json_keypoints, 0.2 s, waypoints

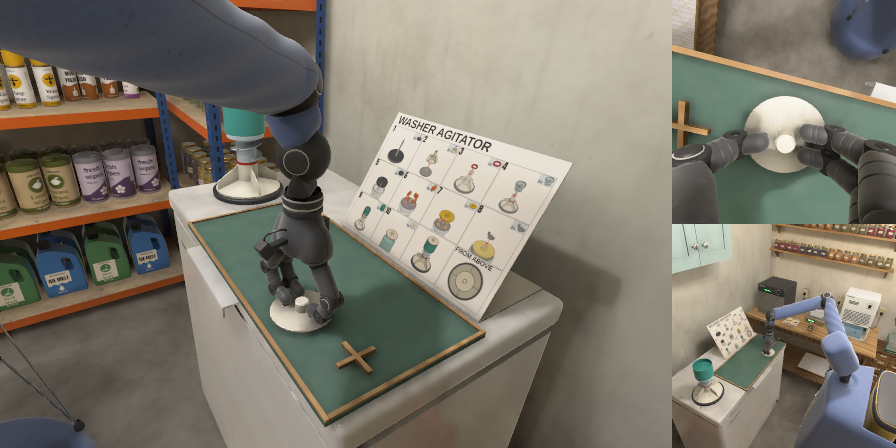R 697 -447 24, 0 0 -100, -23 97 0, 33, tips 0 -29 159, 15 27 160, -15 27 160. Base. Camera 462 -924 453, 47 76 -46, 86 -51 4
{"arm": {"points": [697.0, -447.7, 144.0, 702.7, -473.1, 23.8, 690.6, -421.4, 24.1], "thumb": [0.0, -28.8, 158.9], "index": [15.2, 26.5, 159.9], "middle": [-15.2, 27.0, 160.2]}, "base": [0.0, 0.0, 0.000]}

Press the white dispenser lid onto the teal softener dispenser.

{"arm": {"points": [695.9, -447.4, 140.3, 701.9, -472.6, 20.2, 689.8, -420.9, 20.5], "thumb": [0.0, -28.3, 158.5], "index": [15.2, 26.8, 160.0], "middle": [-15.2, 26.5, 160.3]}}
